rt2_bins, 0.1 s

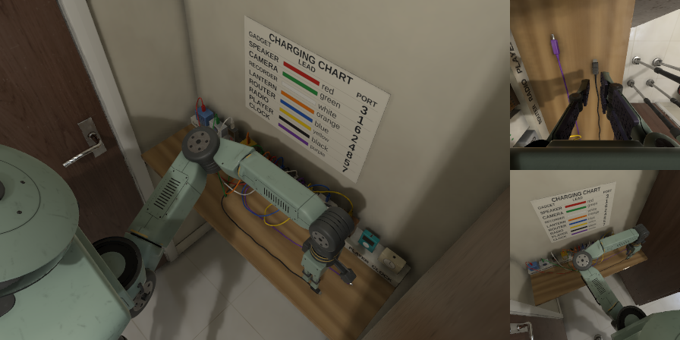R 595 -260 72, 1 0 -100, -100 -2 -1, 18. Base. Camera 232 -410 960, 43 44 -79, 73 -69 1

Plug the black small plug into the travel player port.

0 128 128 126 128 129 128 217 128 128 128
